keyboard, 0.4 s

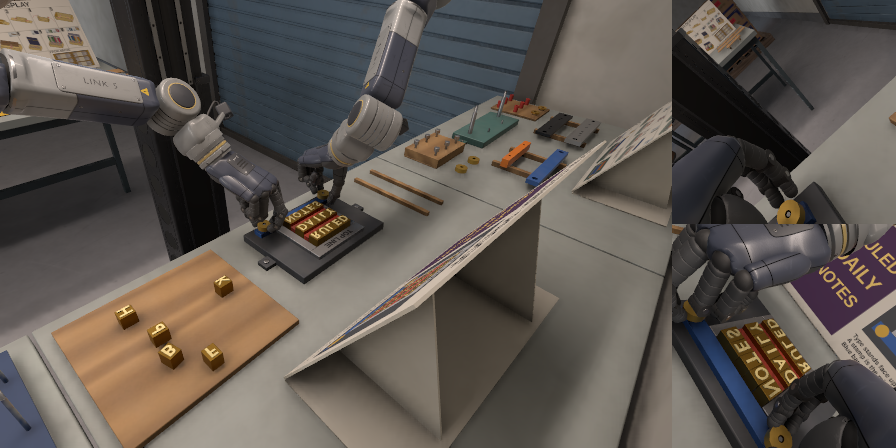R -113 414 567, 8 100 -1, 96 -8 -26, 15, tips 15 34 124, 25 62 125, 6 67 125, -10 41 58, -21 41 53. L -4 415 678, -6 100 7, 63 9 -77, 30, tips 15 -24 125, 24 -70 125, 7 -69 125, -10 -40 66, -22 -39 59. Base. Camera 1305, 3 59 81, 100 -5 0

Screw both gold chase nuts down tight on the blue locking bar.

R> d1 e10 x14 thumb 0 4 -3 middle 0 -1 -1 little 0 1 -2
